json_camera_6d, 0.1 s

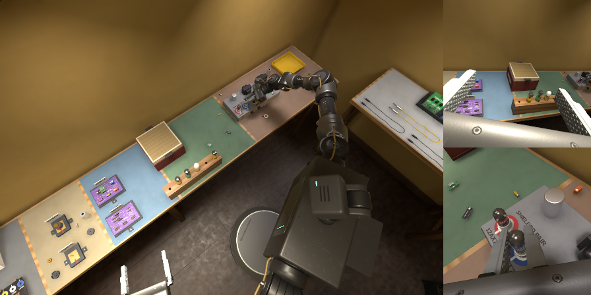R 155 -296 1420, -76 40 50, -20 -89 41, 19. L -232 348 683, -34 -72 61, 94 -30 17, 110. Base. Camera 1279, 1 -42 -91
{"right": {"position": [0.155, -0.296, 1.420], "rotation": [-0.614, -0.215, -0.759, -0.198, -0.889, 0.412], "gripper": 0.019}, "left": {"position": [-0.232, 0.348, 0.683], "rotation": [-0.056, -0.629, -0.776, 0.939, -0.298, 0.173], "gripper": 0.110}, "base": [0.000, 0.000, 0.000]}

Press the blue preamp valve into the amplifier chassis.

{"right": {"position": [0.155, -0.295, 1.421], "rotation": [-0.615, -0.217, -0.758, -0.195, -0.890, 0.413], "gripper": 0.000}, "left": {"position": [-0.232, 0.349, 0.683], "rotation": [-0.056, -0.628, -0.776, 0.939, -0.298, 0.174], "gripper": 0.110}, "base": [0.000, 0.000, 0.000]}
